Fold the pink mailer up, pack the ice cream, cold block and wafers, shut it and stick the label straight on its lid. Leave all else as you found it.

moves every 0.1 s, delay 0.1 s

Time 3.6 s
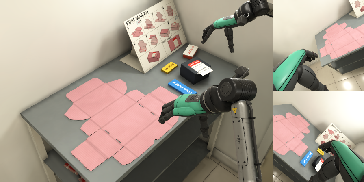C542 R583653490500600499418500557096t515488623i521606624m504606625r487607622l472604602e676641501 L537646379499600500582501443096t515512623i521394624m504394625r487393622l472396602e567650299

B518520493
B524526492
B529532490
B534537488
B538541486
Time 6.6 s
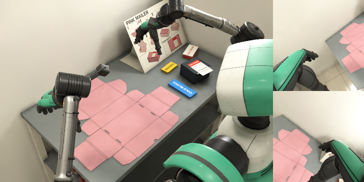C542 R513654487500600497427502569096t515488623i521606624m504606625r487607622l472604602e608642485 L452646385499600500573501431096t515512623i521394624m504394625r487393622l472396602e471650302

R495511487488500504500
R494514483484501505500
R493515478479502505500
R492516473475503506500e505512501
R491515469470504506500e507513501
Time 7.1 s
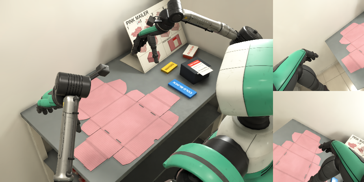C542 R510661476492594467428517568096t515488623i521606624m504606625r487607622l472604602e609647485 L452646385499600500573501431096t515512623i521394624m504394625r487393622l472396602e471650302

R492513466466505506500
R493509464462507505500
R494504464457509504500
R494498466453511502500
R495491471449514500500e512522497
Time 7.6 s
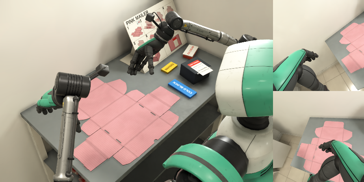C542 R506663456477552418434554552096t515488623i521606624m504606625r487607622l472604602e613657485 L452646385499600500573501431096t515512623i521394624m504394625r487393622l472396602e471650302

R495485477445515497500e515521496
R496480487441517495500
R496479498437517491500
R496479512434518488500
R496483525432517485500
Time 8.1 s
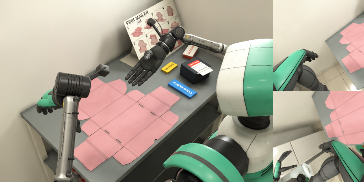C542 R502650451451465420452587491096t515488623i521606624m504606625r487607622l472604602e620669483 L452646385499600500573501431096t515512623i521394624m504394625r487393622l472396602e471649301

R497490538430517483500
R499499549427516481500
R501512558425515480500
R504527563424514480500
R507542563423513480500
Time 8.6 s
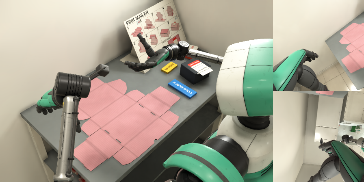C542 R500651480420441511462536415096t515488623i521606624m504606625r487607622l472604602e631679477 L452646385499600500573501431096t515512623i521394624m504394625r487393622l472396602e471649301

R512556560423512480500
R517568553423511482500
R523577544423512483500
R525567534426513485500
R524539525432513489500
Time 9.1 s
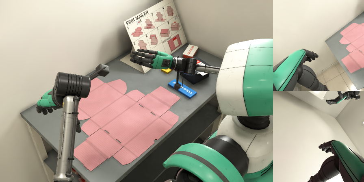C542 R509687506421524556442442443096t515488623i521606624m504606625r487607622l472604602e642683471 L452646385499600500573501431096t515512623i521394624m504394625r487393622l472396602e471649301

R521513514438513491500
R521511506449512489500e513491498
R524520502462512484500e512492498
R527527502473512480500
R530525502478514479500
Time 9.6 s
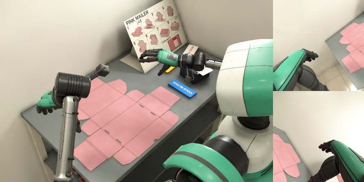C542 R522699509445578530421439513096t515488623i521606624m504606625r487607622l472604602e649678470 L452646385499600500573501431096t515512623i521394624m504394625r487393622l472396602e471650302

R531522501480515480500
R532519500482515482500
R532516498485515484500e507491499
R531513498487514485500e506493499
R529510497488514486500e504495499
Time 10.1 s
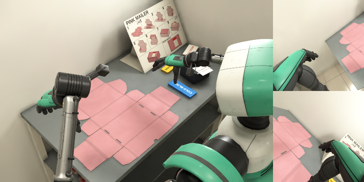C542 R539709508477596513416474547096t515488623i521606624m504606625r487607622l472604602e653674469 L452646385499600500573501431096t515512623i521394624m504394625r487393622l472396602e471650302

R526508497490513488500e503494500
R523505497492512489500e502494501
R520504497494510491500e502496500
R517502498495508493500e502497500
R514502498497506494500
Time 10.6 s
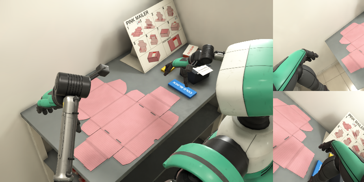C542 R551712507495600502425495565096t515488623i521606624m504606625r487607622l472604602e655671469 L452646385499600500573501431096t515512623i521394624m504394625r487393622l472396602e471650301

R510501498498505495500
R506500499499503497500
hold
hold
hold
R490503504499500499500t500505501i500495501m500495500r500495500l500497502 L499518513499500499500t500495501i500505501m500505500r500505500l500503502
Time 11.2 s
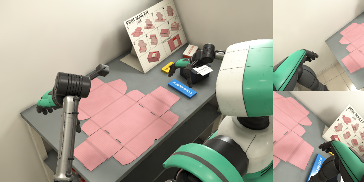C542 R554713506500600500428500569096t515488623i521606624m504606625r487607622l472604602e655670469 L452646385499600500573501431096t515512623i521394624m504394625r487393622l472396602e471650302

R480506507t500510501i500490501m500489500r500489500l500492504 L497537526t500490501i500510501m500511500r500511500l500508504
R472508509498500499500t500511501i500488501m500488500r500488500l500491505 L496549535498500498500t500489501i500512501m500512500r500512500l500509505
R472509510498500498500t500513500i500488500m500488500r500488500l501492504 L495548535498500498500t500487500i500512500m500512500r500512500l501508504
R472509509t500512500i500489500m500488500r500488500l501494503 L496547534499500498500t500488500i500511500m500512500r500512500l501507503
R473508508499500499500t500512500i500489500m500488500r500488500l501491502 L496546533499500499500t500488500i500511500m500512500r500512500l501509502
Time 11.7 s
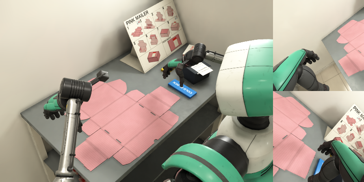C542 R544716510503600497428504569074t515502624i521591626m504592625r488592622l472595607e640683472 L450665399502600497573497431074t515498624i521409626m504408625r488408622l472405607e468657310

R474507508499500499500t500514500i500488500m500488500r500488500l500489502 L497546533499500499500t500486500i500512500m500512500r500512500l500512502
R474507509499500498500t500512500i500488500m500488500r500488500l500489501 L497546534499500499500t500488500i500512500m500512500r500512500l500511500
R473508509499500498500t500510500i500488500m500488500r500488500l500488500 L496547534499500498500t500490500i500512500m500512500r500512500l499511500e498516525
R472509509499501499500t500508500i500495500m500495500r500495500l500489500 L496547534499500498500t500492500i500505500m500505500r500505500l500510500e500517526
R473509508499501499500t500502500i500496500m500495500r500495500l500497500 L496546534499500499500t500498500i500504500m500505500r500505500l500505500e501516527
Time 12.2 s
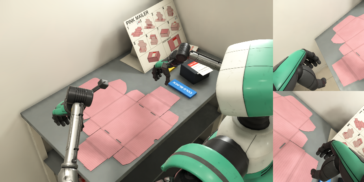C542 R530720514506600495428508569038t515520624i521573626m504573625r488573622l473577609e622689474 L448689416505600494572492431038t515480624i521427626m504427625r488427622l472423609e467666322

R474509508499500499500t500502500i500498500r500498500l500497500 L497546534499500499500t500497500i500502500r500502500l500503500
R478514507498500499500t500502500i500496500m500498500 L497546534499500499500i500503500m500502500
R481519506499500499500t501511498i500493499m500497499 L496546534499500499500t501489498i500507499m500503499
R488524504499500499500t500502500i500499500m500499500 L496547533499499499500t500498500i500501500m500501500
R493526502499500499500t500499500i500502500 L496548531499499499500t500501500i500499500m499500500
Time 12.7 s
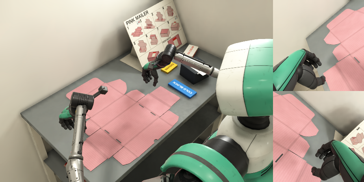C542 R518728517508599492428512568026t516527624i521567625m504569625r488571622l473573609e610690473 L446712433508599491572488431026t516473624i521433625m504431625r488429622l472427609e469675338

R498523501499500499500m500501500 L498550523499500499500m500499500
R500517501499500499500 L499551514i500498500m500499500
R501512500 L499543506
R500509499 L499529502e504507502
R500506499 L499513500
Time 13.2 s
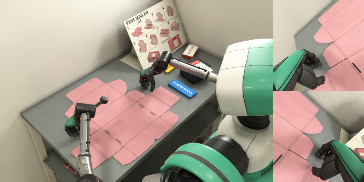C542 R518737518510599490428514568031t515524624i521570625m504570625r488571622l473573609e608692471 L445736441510599490571486432031t515476624i521430625m504430625r488429622l472427609e474682346

hold
L500500499
hold
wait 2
R500502500 L500502500
R501505500 L500504500
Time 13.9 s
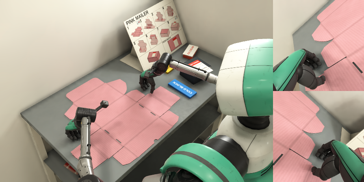C542 R517738518510599490428514568031t515524624i521570625m504570625r488571622l473573609e608692471 L445738441510599490572486432031t515476624i521430625m504430625r488429622l472427609e474682346

R501505500 L500504500
hold
hold
R506502494 L507502494
R512501487 L513501488
